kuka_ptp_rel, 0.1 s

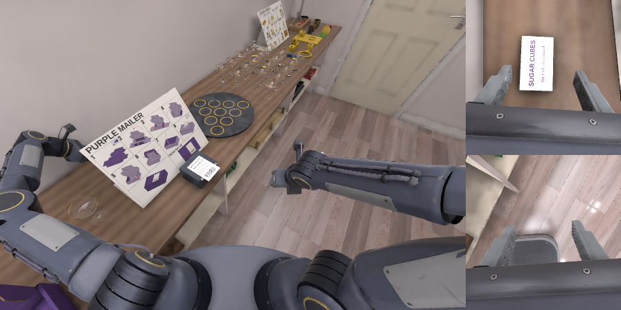R joints -42 4 -26 137 -47 31 52, 356 -172 962, 38 0 -93, 0 -100 0, 70. L joints -116 -66 -122 35 -33 74 -81, 555 596 862, 44 -37 -82, -65 -76 0, 78. Torso joints 504. Base. Head 0 52. Camera 47 2 1511, 61 0 -79, 0 -100 0

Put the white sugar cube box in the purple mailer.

R: PTP_REL {A1 0.00, A2 0.05, A3 0.01, A4 -0.06, A5 0.06, A6 0.01, A7 -0.05}
L: PTP_REL {A1 -0.82, A2 -1.68, A3 -0.29, A4 -0.80, A5 -0.63, A6 -2.05, A7 0.17}
